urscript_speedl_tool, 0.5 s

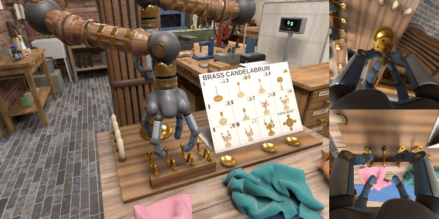R 1 377 535, 2 100 -5, 89 -4 -45, 87, tips 0 -54 178, 54 0 179, 0 53 179, -54 0 179. L -57 247 798, 0 100 1, -99 0 11, 24, tips 0 20 179, 22 0 178, 0 -23 179, -22 0 179. Base. Camera 515, -2 44 90, 100 4 0

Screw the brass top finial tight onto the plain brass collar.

speedl(in_tool([0.000, 0.000, 0.000, 0.00, 0.00, 0.00]), a=5) # right
rq_move(141) # right
set_thumb([0.000, 0.000, 0.000]) # right
set_index([0.000, 0.000, 0.000]) # right
set_middle([0.000, 0.000, 0.000]) # right
set_ring([0.000, 0.000, 0.000]) # right
speedl(in_tool([0.006, 0.007, 0.029, 0.00, 0.00, -0.05]), a=5) # left
rq_move(243) # left
set_thumb([0.000, 0.000, 0.000]) # left
set_index([0.000, 0.000, 0.000]) # left
set_middle([0.000, 0.000, 0.000]) # left
set_ring([0.000, 0.000, 0.000]) # left
set_base([0.000, 0.000, 0.000])
